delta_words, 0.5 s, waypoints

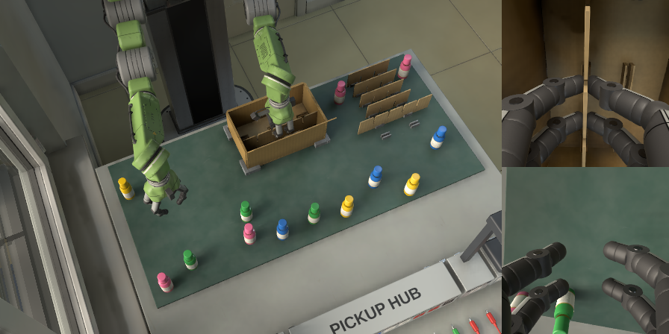R -299 1490 685, 0 100 0, 78 0 62, 31, tips 19 -23 146, 18 23 147, -18 23 146, -18 -24 147. L 21 1557 959, 1 100 -1, -39 1 92, 0, tips 18 6 146, 18 -6 146, -18 -6 146, -18 6 146. Base. Camera 1647, -4 88 47, 100 4 0

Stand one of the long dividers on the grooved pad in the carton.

R right 0 tipaway 0 open 1t500500500i500500499m500500500r500500499 L down 9 away 1 tipaway 0t500478487i500532478m500531479r500469479 B500500500
